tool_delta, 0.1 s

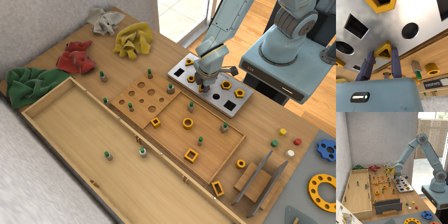R 117 699 499, 0 100 0, 32 0 -95, 39. Base. Camera 737, -3 87 50, 100 3 0

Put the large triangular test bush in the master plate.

R500502501500500500515 B500500500
